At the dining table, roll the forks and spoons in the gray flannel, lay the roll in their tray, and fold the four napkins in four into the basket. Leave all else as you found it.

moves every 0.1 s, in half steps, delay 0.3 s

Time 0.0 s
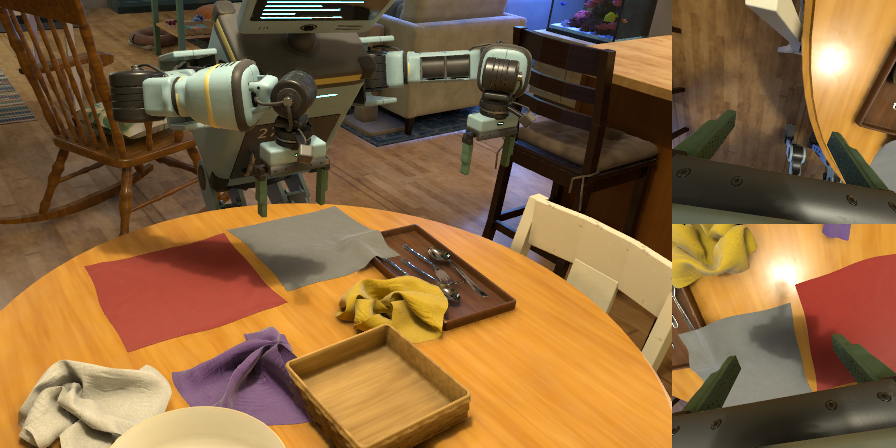C528 R485645529499600501413500450110e412600551 L593651603500600501414500449110e610607677

hold
B500498500
B501493500
B502486500
B503479500
B504474500
B504470500
B505467500
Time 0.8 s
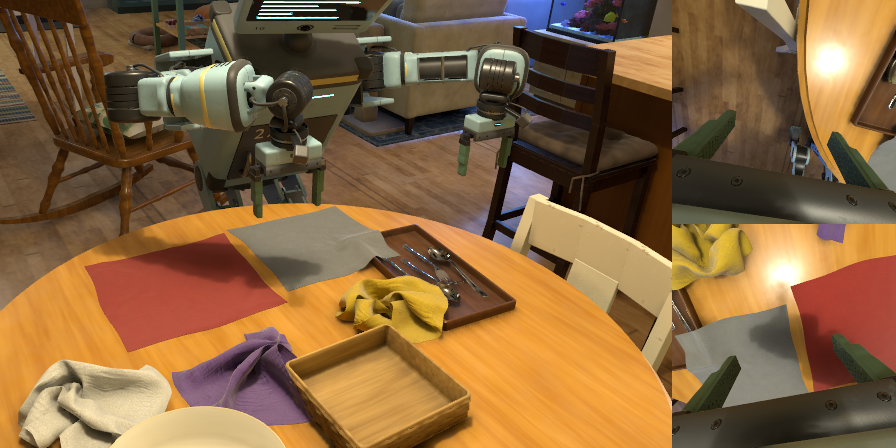C528 R482645527499600501413500450110e410600549 L590651600500600500414500449110e608607675

B505465500
B505466500
B504468501
B504471501
B504476500
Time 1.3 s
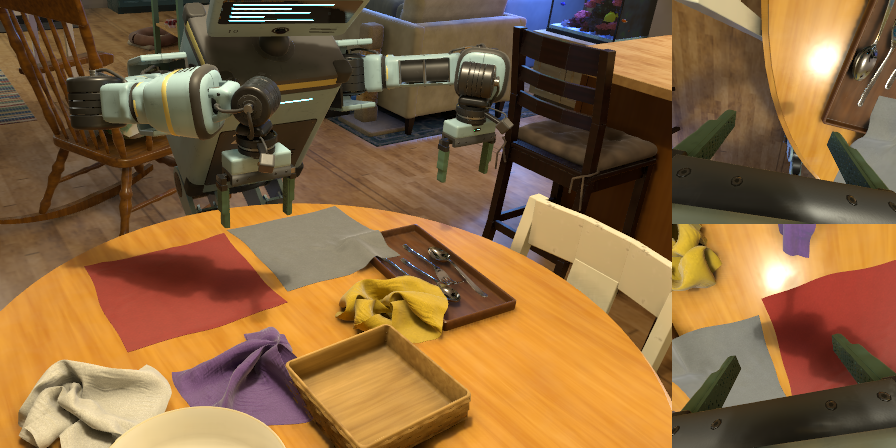C528 R469645516499600501413500450110e397600539 L576651590500600501414500449110e595607665

B503482500
B502488500
hold
hold
hold
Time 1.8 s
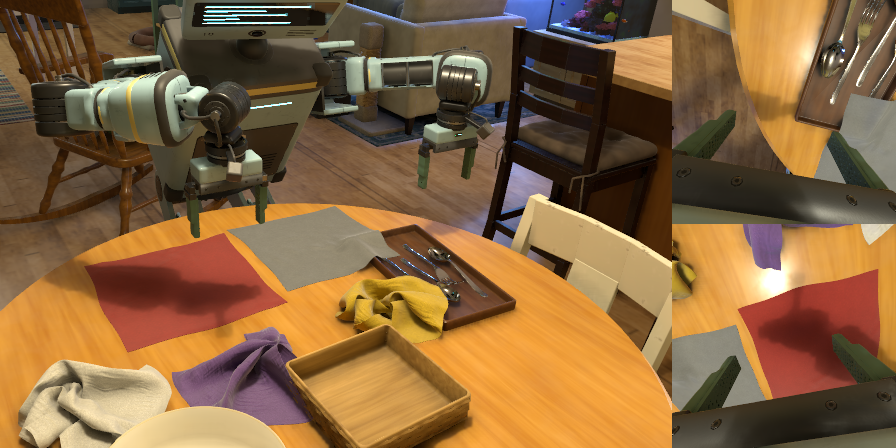C528 R458645507500600501414500450110e385600530 L565651581500600501414500449110e584607656

hold
hold
L492502477500500500460
L484504452500500500460
L476512431500500500460
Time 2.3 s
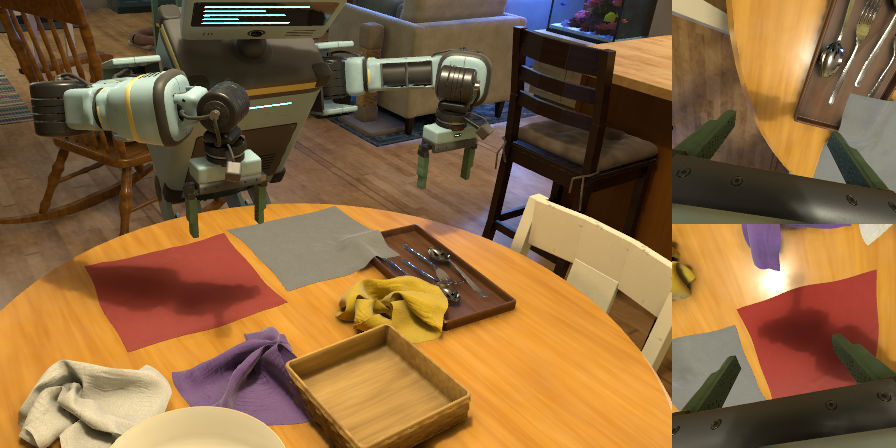C528 R458645507499600501414500450110e385600529 L565651581500600501414500449110e583607655

L473520420500500500460
L473530418500502500460
L477540421498502499462
L483550429e468518435
L485556436e469518446
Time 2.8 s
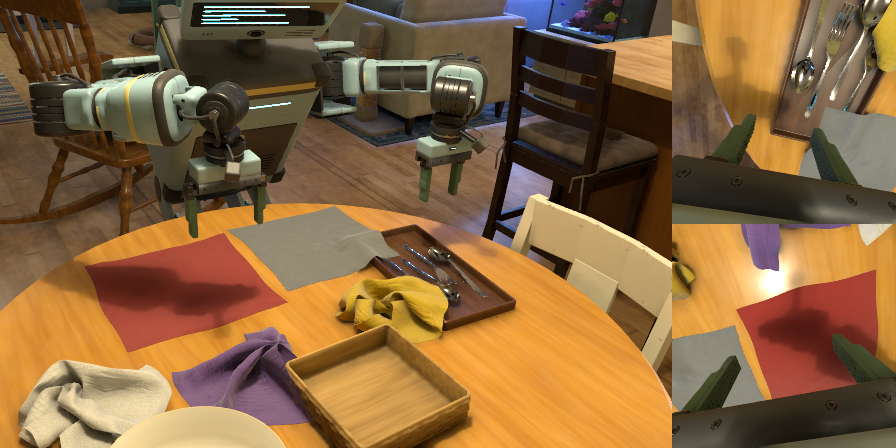C528 R458645507499600501414500450110e385600529 L560654566500600501414500449059e579607642

L491558450
L495558465
L497548481
L499536489
L499520496
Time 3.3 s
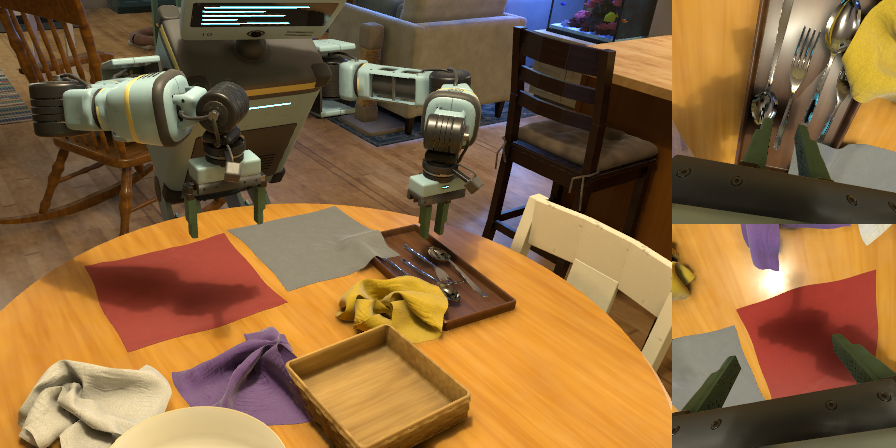C528 R458645507499600501414500450110e385600529 L556668549500600500414500450028e570613626

L501508498
hold
hold
hold
hold
hold
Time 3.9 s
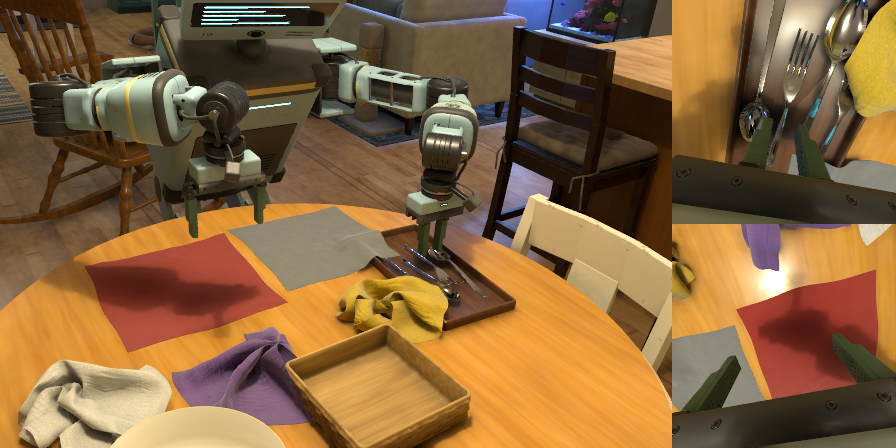C528 R458645507499600501414500450110e385600529 L556675547500600500414500450028e569617623

L502498501
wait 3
L496508499500500500490
L494516498
L496522499
L498526499
L498526501
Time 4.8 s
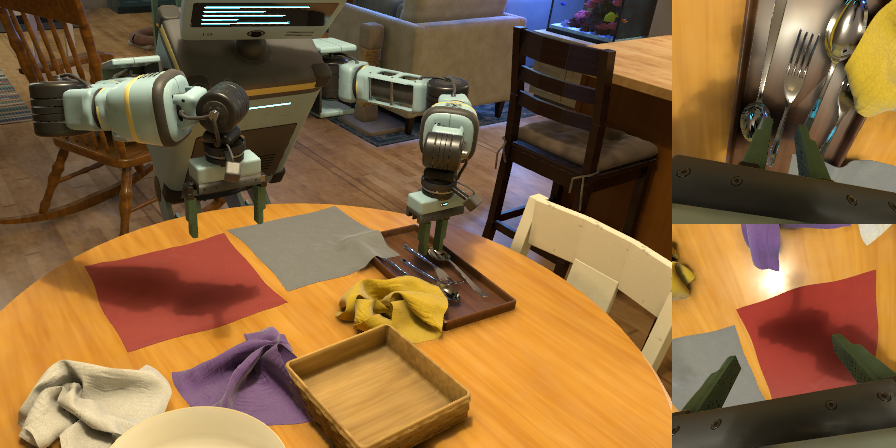C528 R458645507499600501414500450110e385600529 L556675547500600500414500450025e569617623

L498522499
L500514500
L500512500
hold
hold
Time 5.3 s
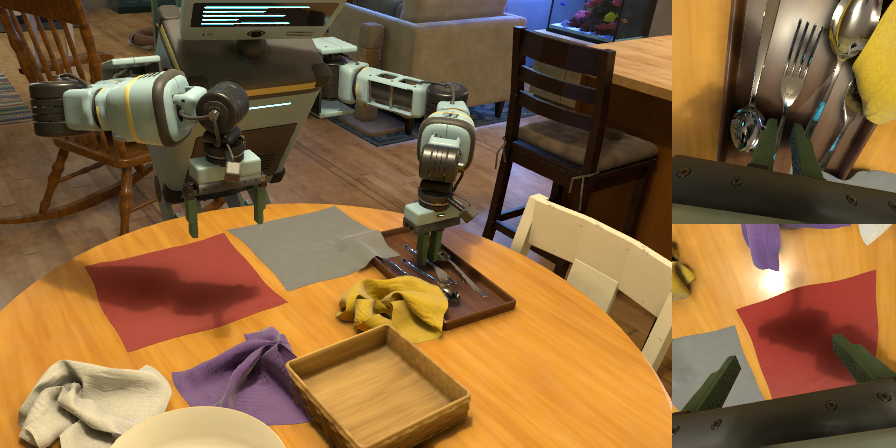C528 R458645507499600501414500450110e385600529 L555681547500600500414500450018e569620622

hold
L500500500500500500482
hold
hold
hold
hold
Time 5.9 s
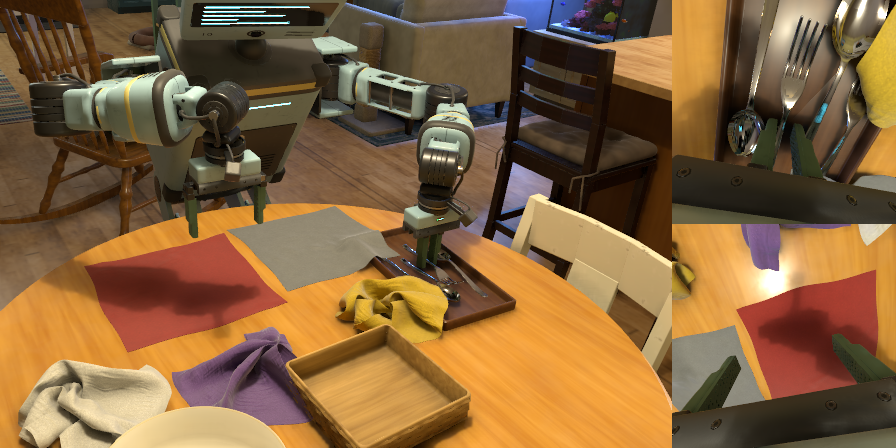C528 R458645507499600501414500450110e385600529 L555683547500600500413500450017e569621622

hold
L499476502e501482502
L496452505e503468505
L486434513
L469436520
L445452524
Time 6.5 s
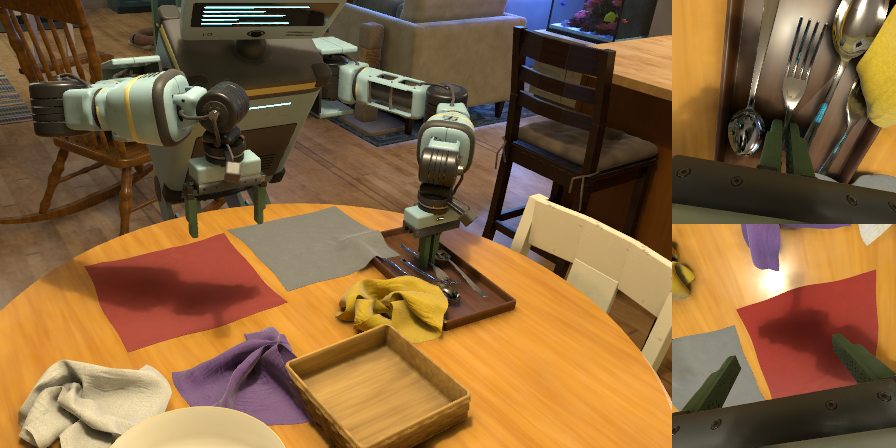C528 R458645507499600501414500450110e385600529 L555681547500600500413500450007e569620623

L425474525
L415486522
L412490519e489490487
L410494518e485490481
L412496519e481490478
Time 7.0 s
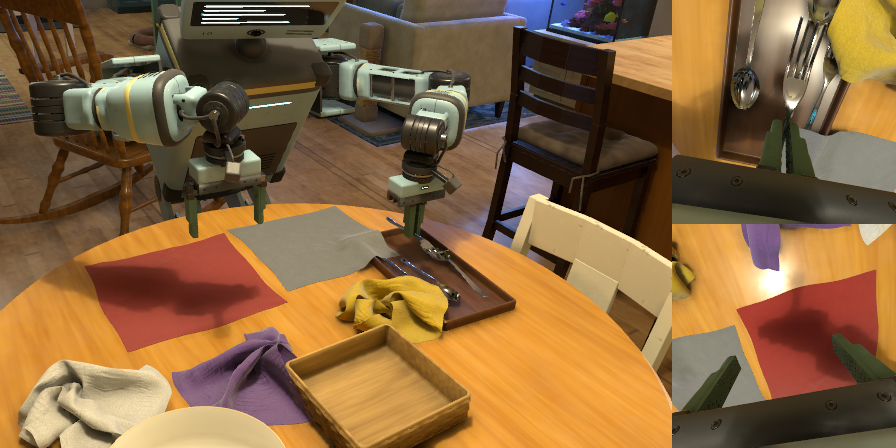C528 R458645507499600501414500450110e385600529 L544668552501600500414500450007e570613625

L410496516
L412500517
L412504517
L412508517
L411514514
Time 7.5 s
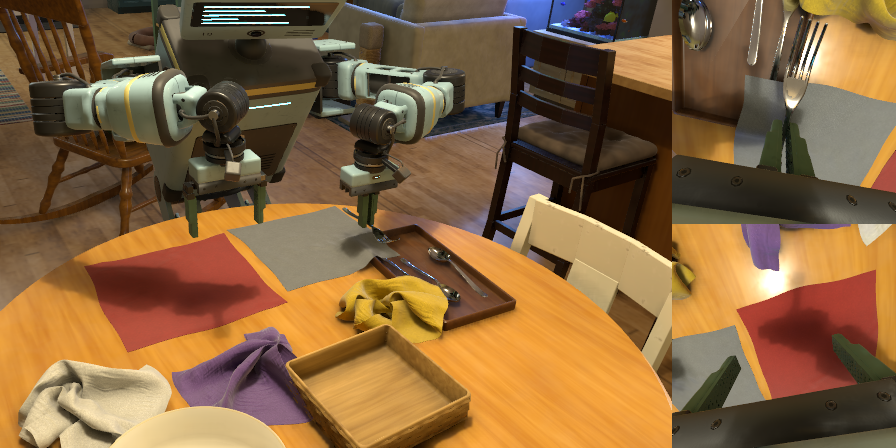C528 R458645507499600501414500450110e385600529 L521666556500600500414500450007e565610619

L413518513e457502461
L418526512e456506463
L426536511e456512465
L452548507
L481556503
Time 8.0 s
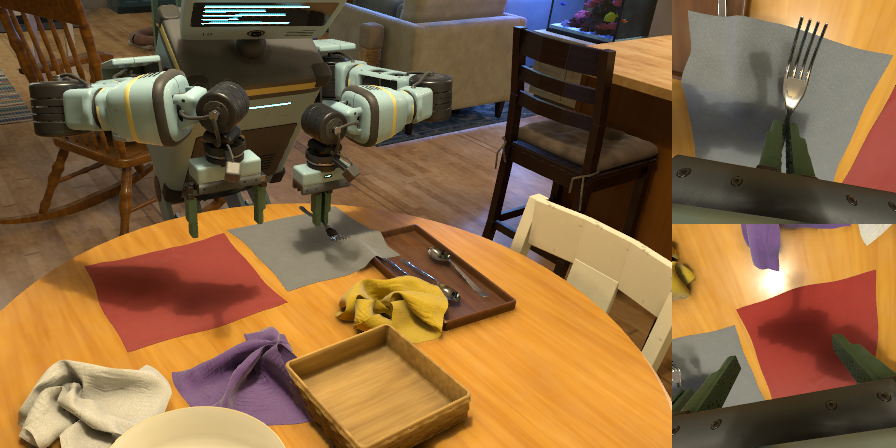C528 R458645507499600501414500450110e385600529 L497669560500600500414500450007e556611610

L498550499
L501536498
L500518500
L500506500
hold
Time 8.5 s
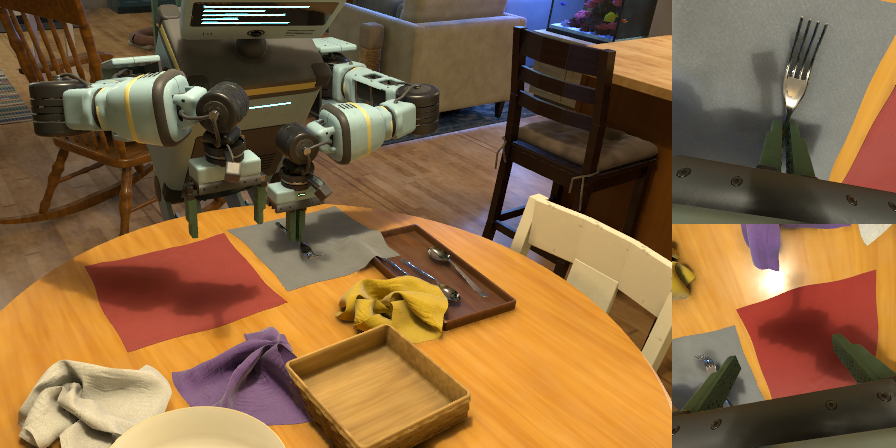C528 R458645507499600501414500450110e385600529 L486681562500600500414500450007e550617604

hold
L500500500500500500513
hold
hold
hold
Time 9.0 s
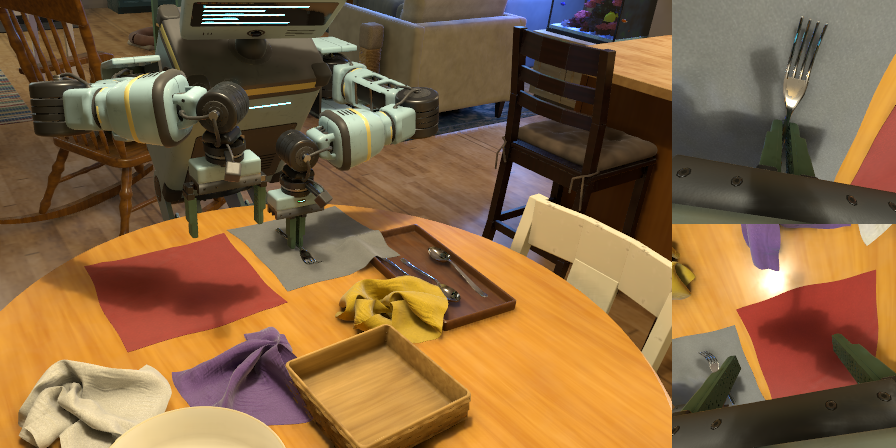C528 R458645507499600501414500450110e385600529 L486684562500600500413500450007e550619604

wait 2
L500476500
L502450499
L513432491
L525432484e509456511
L550448477e520468518
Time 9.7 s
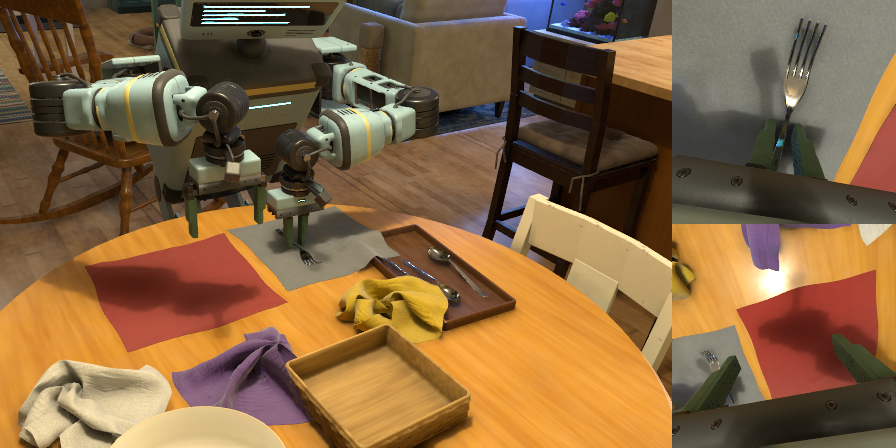C528 R458645507499600501414500450110e385600529 L486682562500600500413500450020e550618604

L572468474e530486525
L585482472e534494528
L587486470
L587492472
L585494472
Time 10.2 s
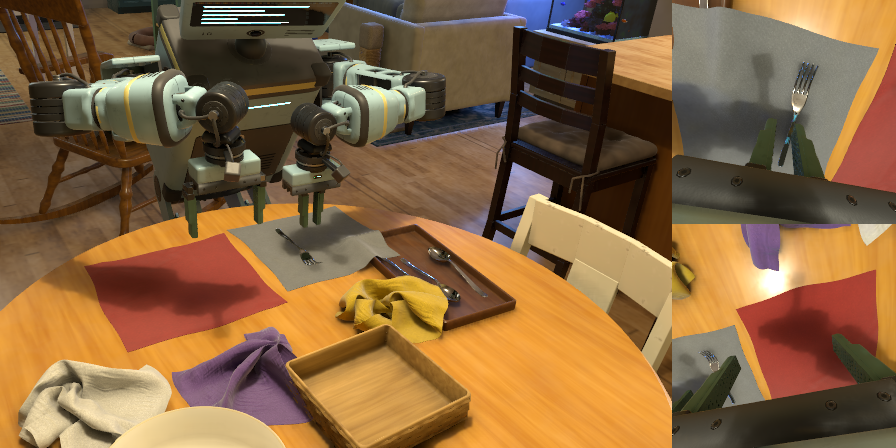C528 R458645507500600501414500450110e385600529 L494668558500600500414500450020e554610608

L586496468
L585498464
L581500462
L582502461
L580504458e494502492
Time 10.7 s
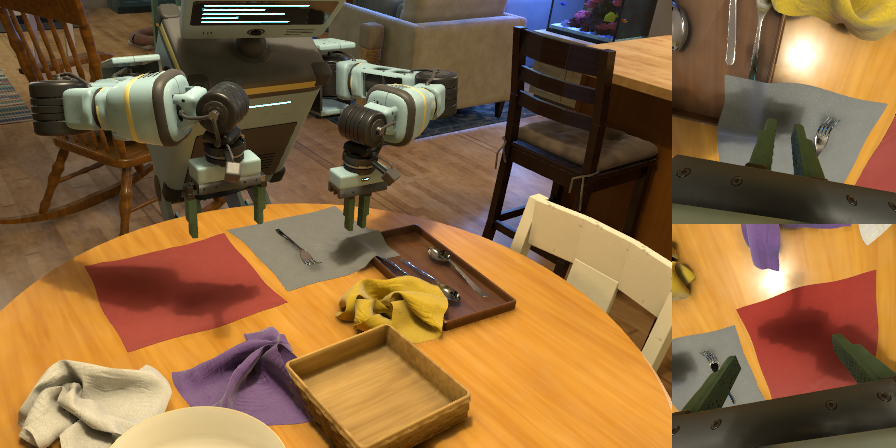C528 R458645507499600501414500450110e385599529 L520665550500600500414500450020e561611615

L579506456e487502486
L577506455e482502484
L572508458
L557524468
L537538479
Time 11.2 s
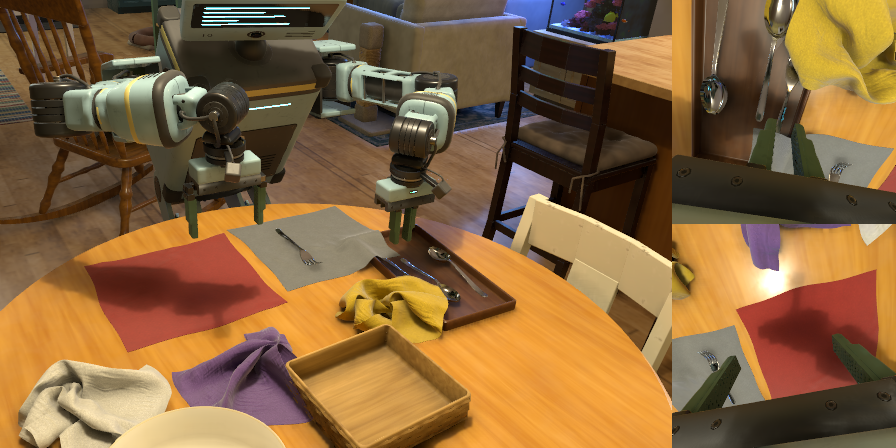C528 R458645507499600501414500450110e385600529 L540666540500600500414500450020e560612614

L518538488
L505532495
L498520499
hold
hold
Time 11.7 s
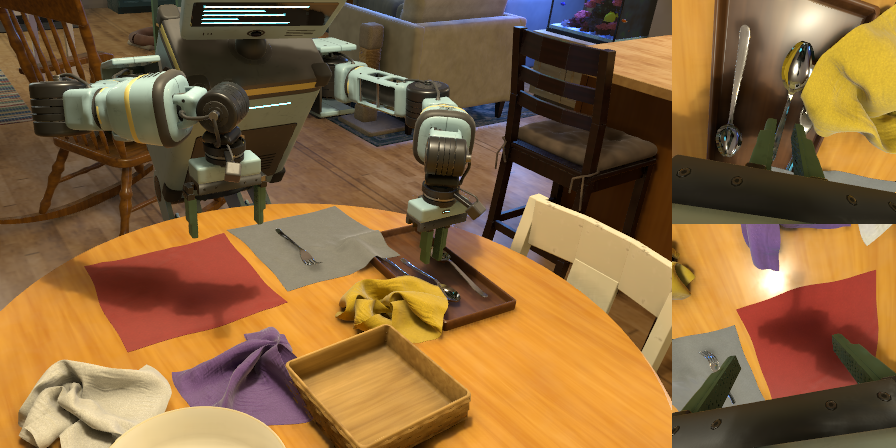C528 R458645507499600501414500450110e385600529 L555672532500600500414500450020e556616609

hold
L500512500
L500524500
L502532501
L502528501
L500524500
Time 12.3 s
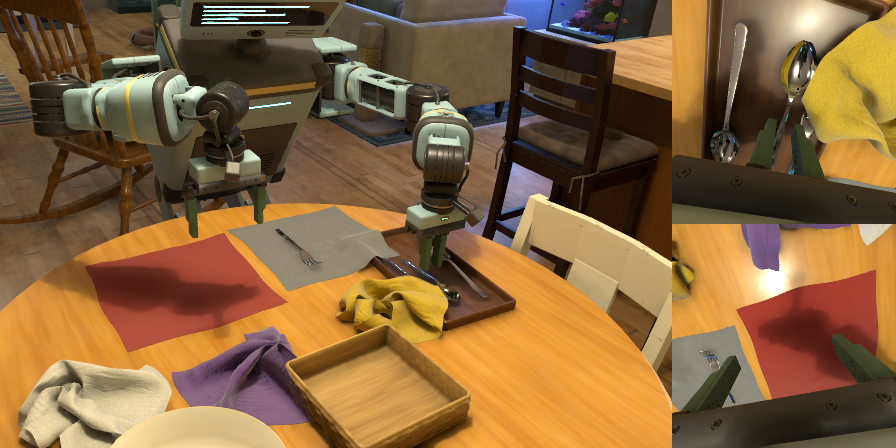C528 R458645507499600501414500450110e385600529 L555676532501600500414500450020e556618609

L500518500
L500510500
hold
hold
L500500500500500500480
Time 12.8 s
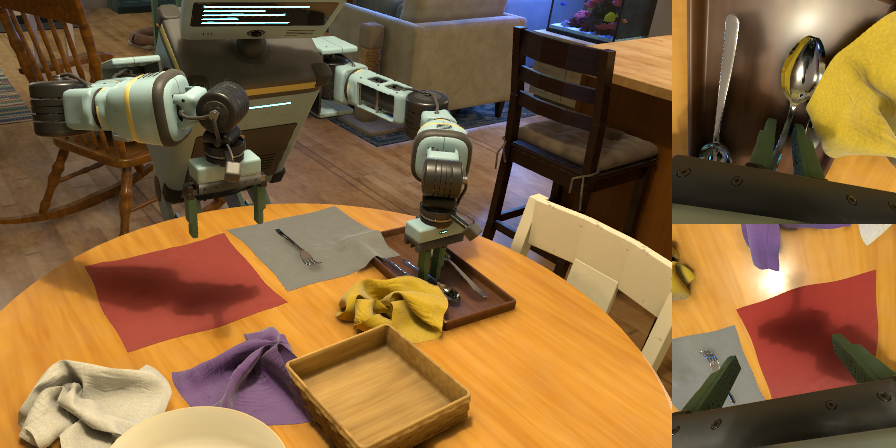C528 R458645507499600501414500450110e385600529 L555683532501600500413500450020e556622609

hold
hold
hold
hold
hold
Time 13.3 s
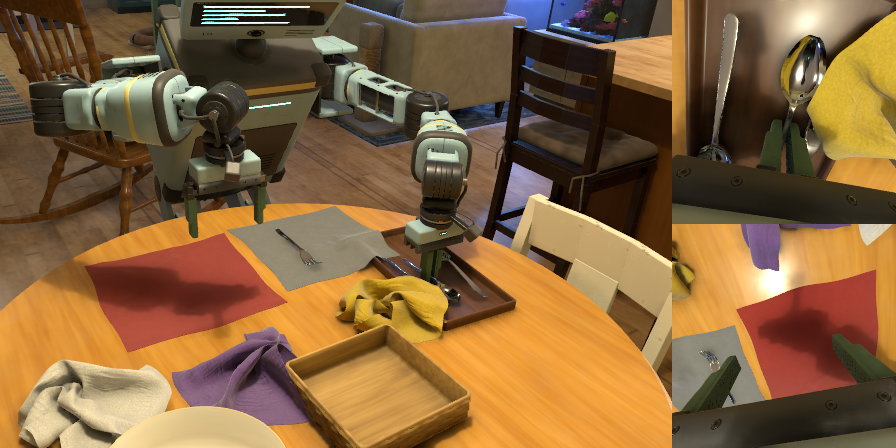C528 R458645507499600501414500450110e385600529 L555683532501600500413500450007e556622609

L509486511
L519468522
L511444528e530464527
L489430532
L464440540
L446460545
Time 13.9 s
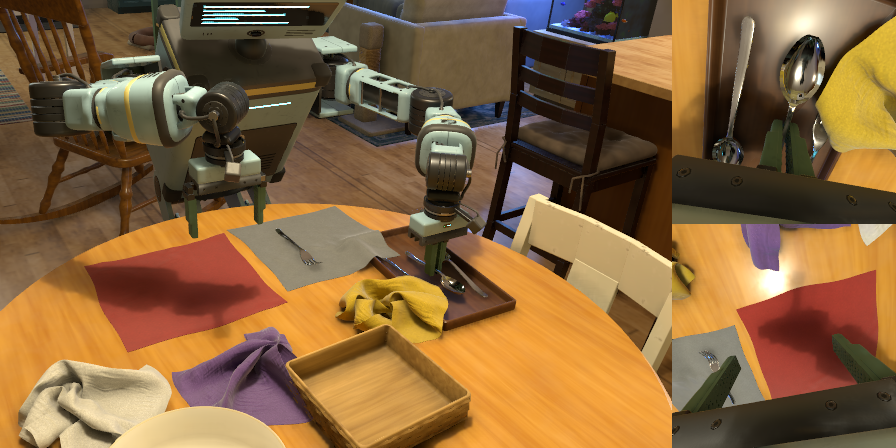C528 R458645507499600501414500450110e385600529 L557679535501600500413500450006e558620611

L432478543
L422484534
L417490531e499484502
L415492528
L416494526
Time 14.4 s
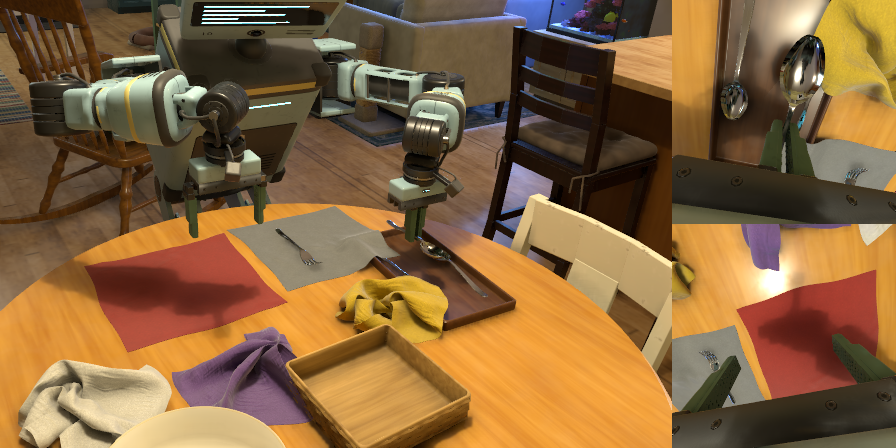C528 R458645507499600501414500450110e385600529 L544667545501600500414500450006e566613619

L416496524
L416500524
L414502524
L415504522
L414508519e469498470
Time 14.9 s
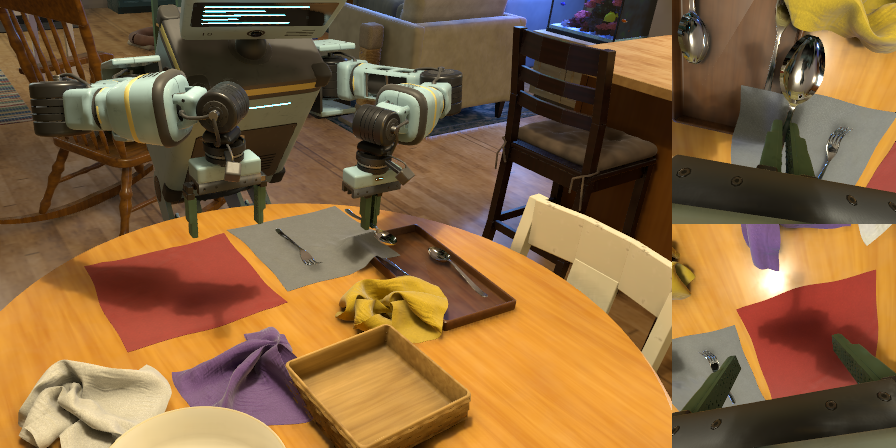C528 R458645507499600501414500450110e385600529 L522665552500600500414500450006e564610617

L414512517e462494466
L417516516
L421526515
L430536512
L459544507
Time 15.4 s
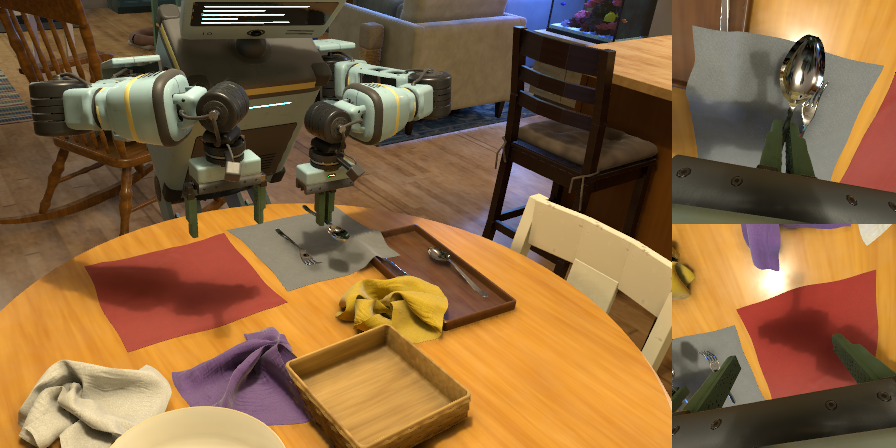C528 R458645507499600501414500450110e385600529 L499667557500600500414500450006e556610610

L484552504
L498548499
L501534498
L500518500
L500506500
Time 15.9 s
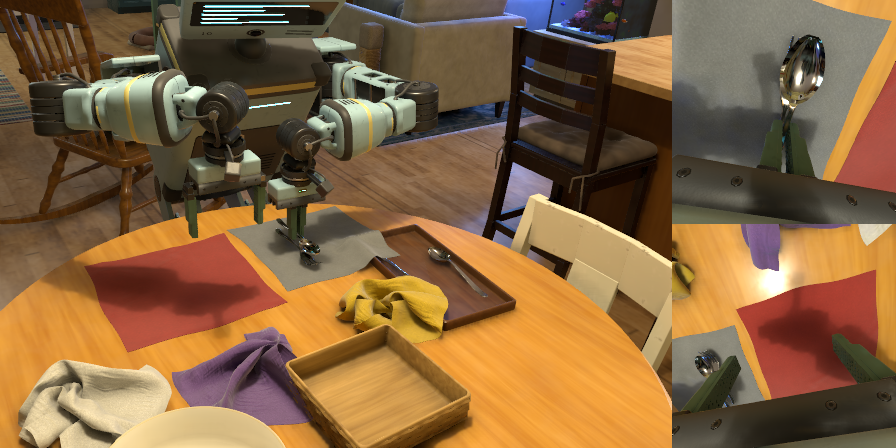C528 R458645507499600501414500450110e385600529 L487678560500600500414500450006e549615604

hold
hold
hold
L500500500500500500514
hold
hold
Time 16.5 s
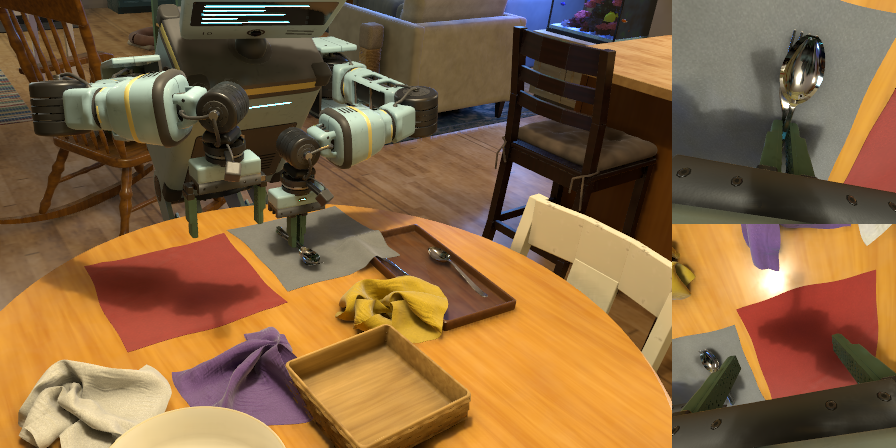C528 R458645507499600501414500450110e385600529 L487681559500600500413500450006e549618604

hold
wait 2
L502476501
L504452499e501468502
L518438497
L535438493
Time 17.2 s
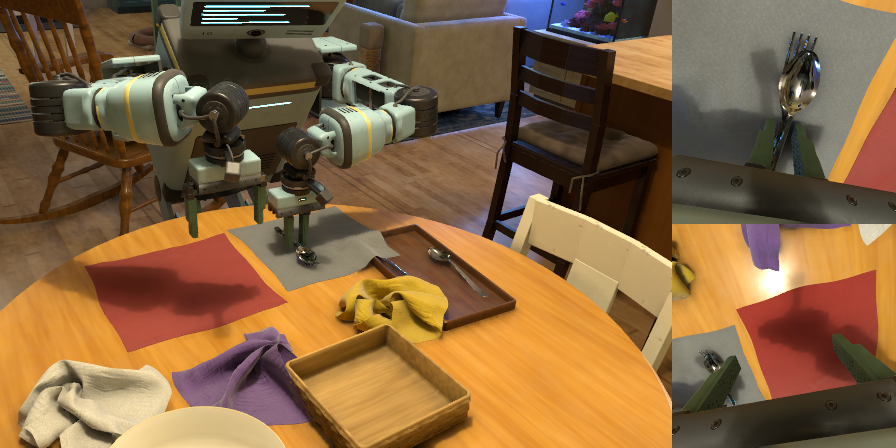C528 R458645507499600501414500450110e385600529 L487681559500600500413500450020e549618604

L559454490
L579474487
L589486486
L589490486e536496533
L588494483e533496532
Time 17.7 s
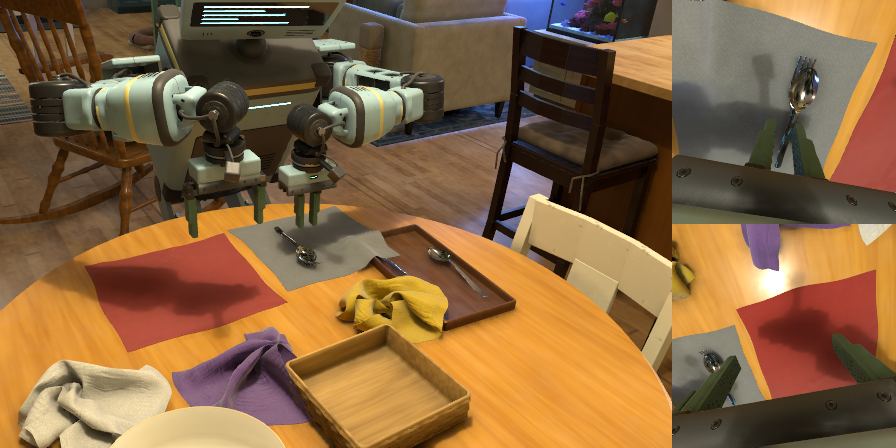C528 R458645507500600501414500450110e385600529 L494668558500600500414500450020e553611607

L588496483e527496528
L588496483
L588498481
L589500479
L589500477500502500500
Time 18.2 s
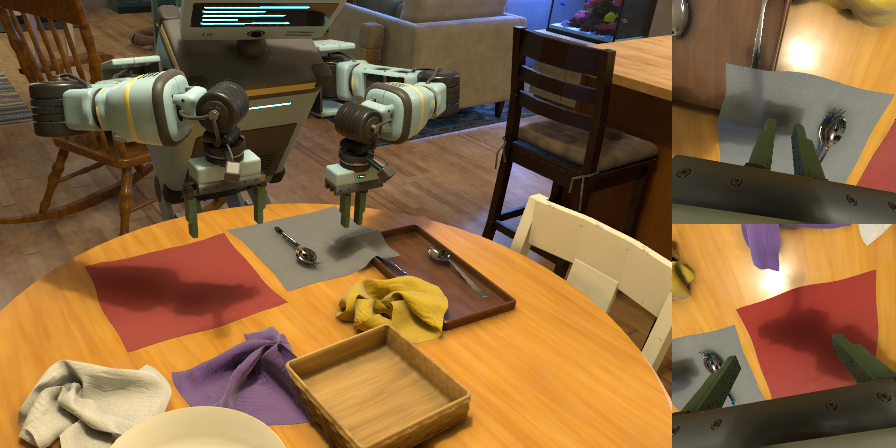C528 R458645507500600501414500450110e385600529 L518665554500600500414500450020e563610617

L588502477
L586502474500502500500
L584504474499504498500
L584506474
L584508474500502500500e491500489
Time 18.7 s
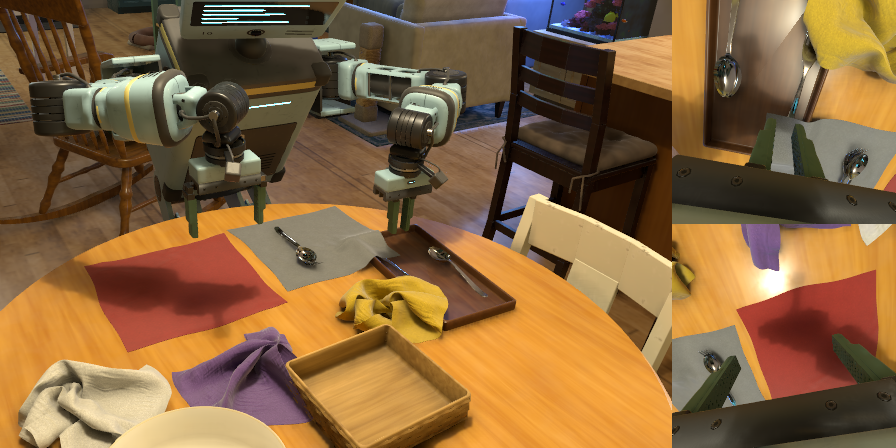C528 R458645507499600501414500450110e385600529 L542665549500600500413500451020e567612621

L580510475500502500500
L562522480498504499500
L539536486
L519538493
L505532497
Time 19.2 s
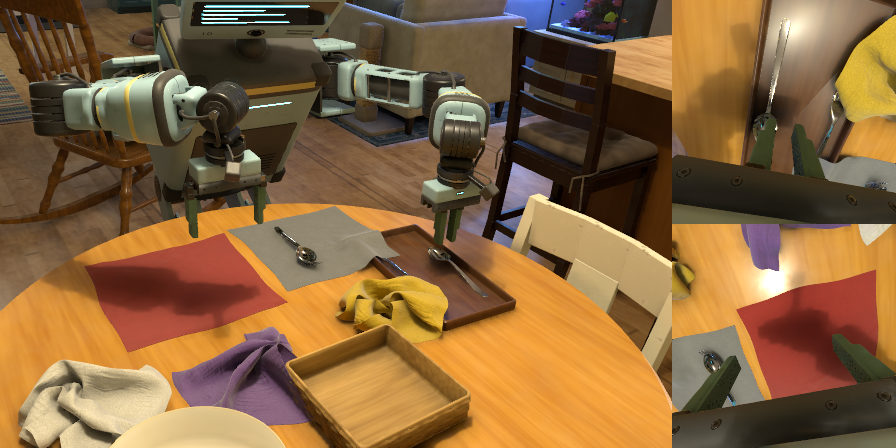C528 R458645507499600501414500450110e385600529 L564667542500600500412500453020e566613619

L500518500
hold
hold
L498512499
L499524498
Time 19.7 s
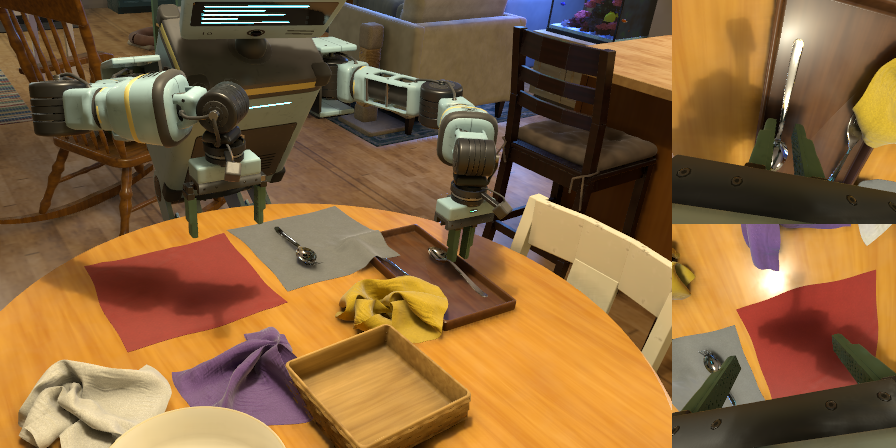C528 R458645507499600501414500450110e385600529 L570675541500600500411500454020e565618618

L501532498
L501528498
L500524500
L500518500
hold
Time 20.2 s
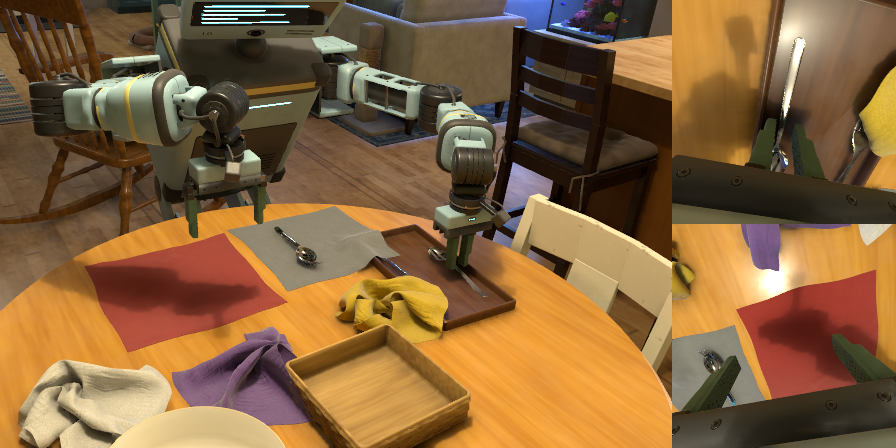C528 R458645507499600501414500450110e385600529 L570680540500600500411500454020e564620617

L500504500
hold
L500500500
L500500500500500500480
hold
L500500500
hold
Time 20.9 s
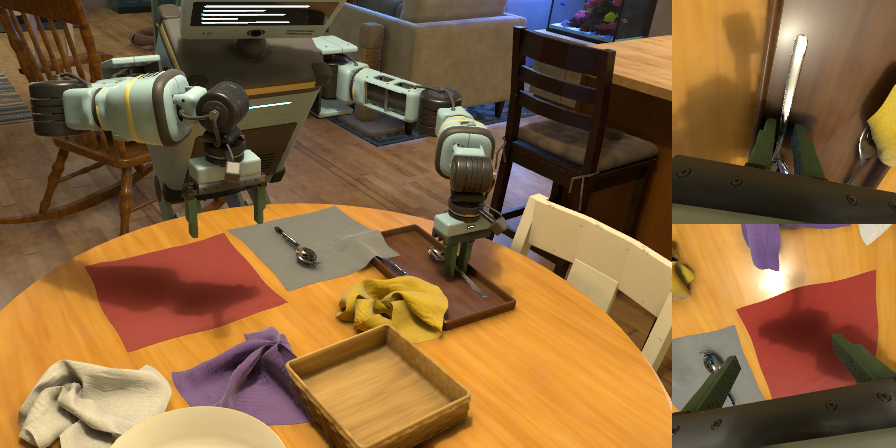C528 R458645507499600501414500450110e385600529 L570683540500600500411500454020e564622617

hold
hold
L499476502
L495450505
L479434509e508458508
L462436516e511462511
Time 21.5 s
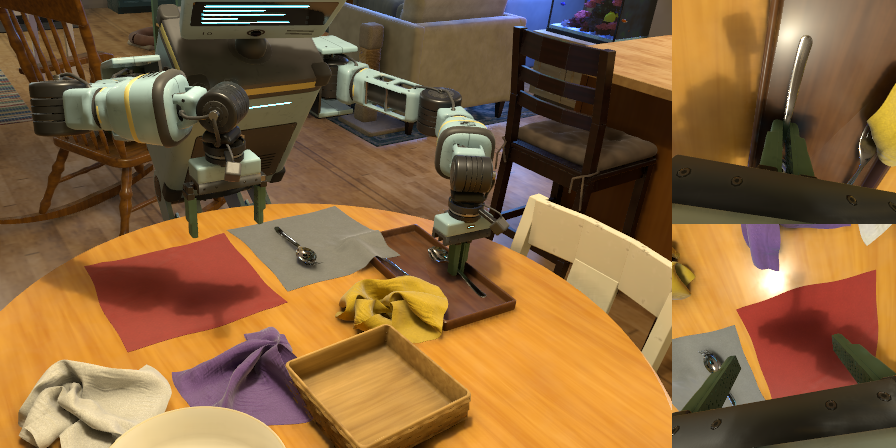C528 R458645507499600501414500450110e385600529 L570683540500600500411500454006e564622617

L442450523e515472521
L425470529502502501500e513480520
L417482531
L415488530502500501500
L413492528
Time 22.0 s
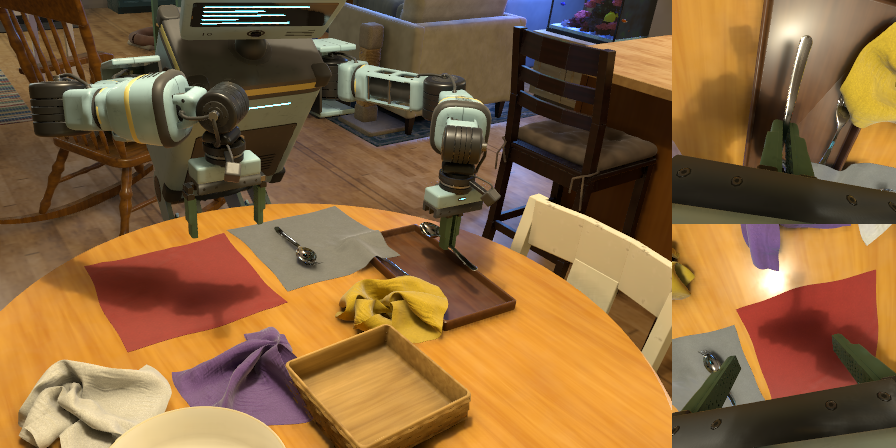C528 R458645507499600501414500450110e385600529 L564670543500600499411500454006e567614621

L413492528
L413494528
L411496527
L412500525e483490481
L412502523
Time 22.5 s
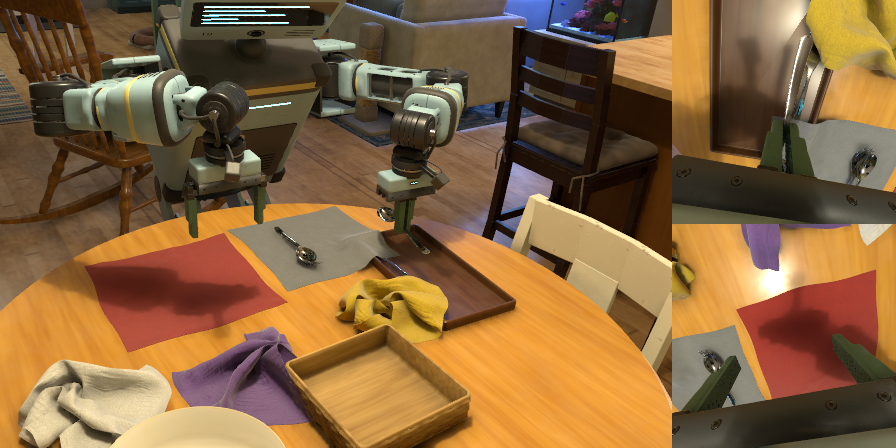C528 R458645507499600501414500450110e385600529 L539665551500600500411500454006e568612622

L413504521500498500500
L411510521
L412512519
L412516519e464500465
L416522518
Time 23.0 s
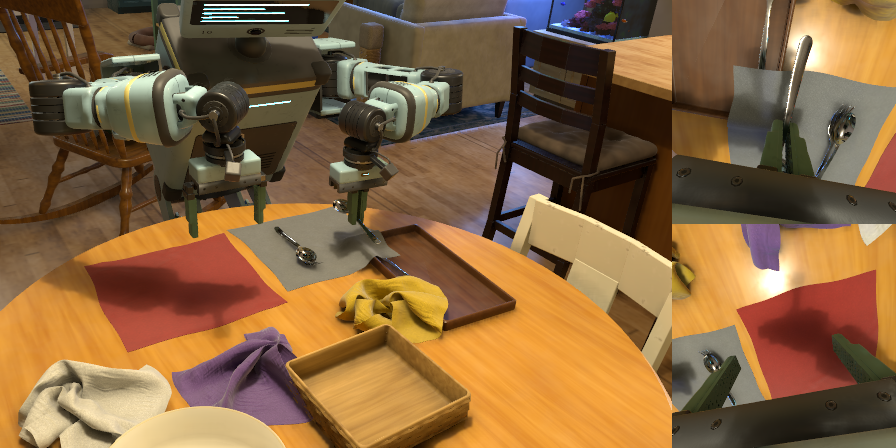C528 R458645507499600501414500450110e385599529 L515665557500600500411500454006e564610617

L425530516500498500500
L454542510
L480554505
L496550501
L500538500
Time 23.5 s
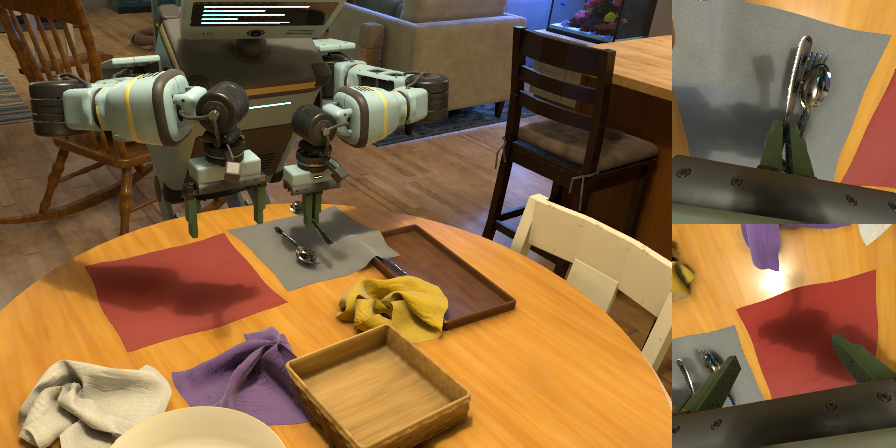C528 R458645507499600501414500450110e385600529 L493671562501600500412500453006e554612608

L502518499
hold
L500502500
hold
hold
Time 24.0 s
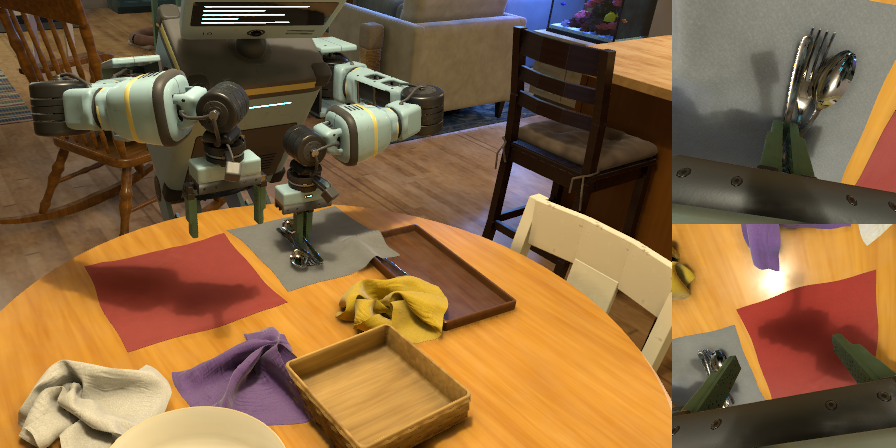C528 R458645507499600501414500450110e385600529 L490681563501600500412500453006e553618606

hold
L500500500502500501512
hold
hold
hold
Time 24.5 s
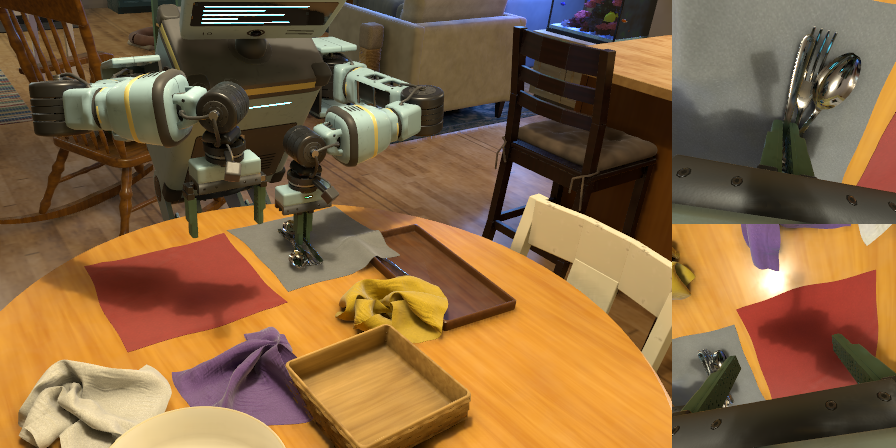C528 R458645507499600501414500450110e385600529 L490681563501600500412500453006e553618606

hold
hold
L500476500e503480503
L504452499
L517436492
L531438486500498500500
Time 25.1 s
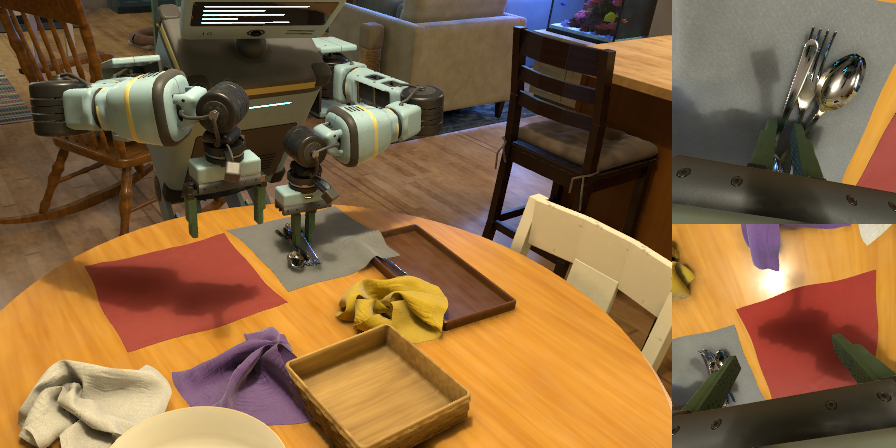C528 R458645507499600501414500450110e385600529 L490681562500600500412500453018e553618606

L554456478
L574476473500496500500
L583488469e530496527
L584492465e525496523
L583494463500498500500e518498517
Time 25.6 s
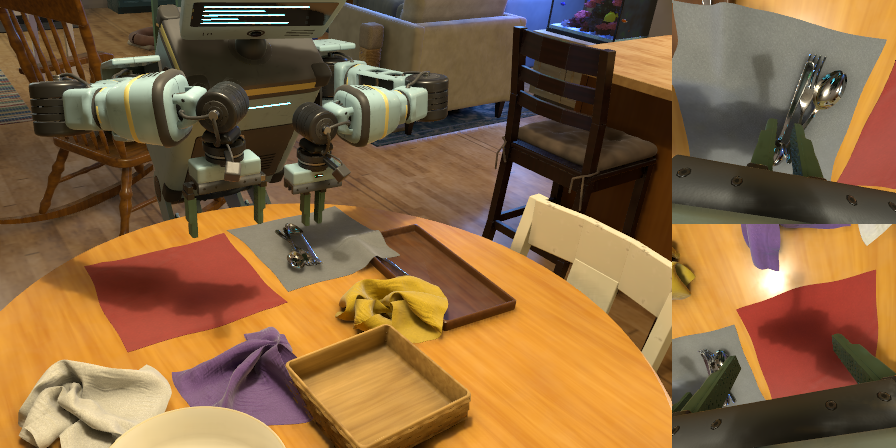C528 R458645507500600501414500450110e385600529 L495668560500600500412500452018e556611609

L583498463e515502514
L580502460e508502508
L579504456
L576506453
L571512455
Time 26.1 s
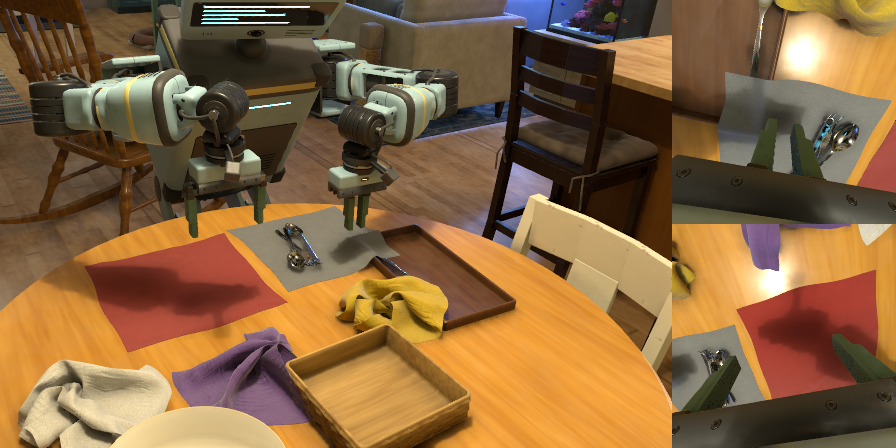C528 R458645507500600501414500450110e385600529 L519665551500600500413500450018e562610615

L553522465
L534532476
L516536488
L505532497498498499500
L500518500
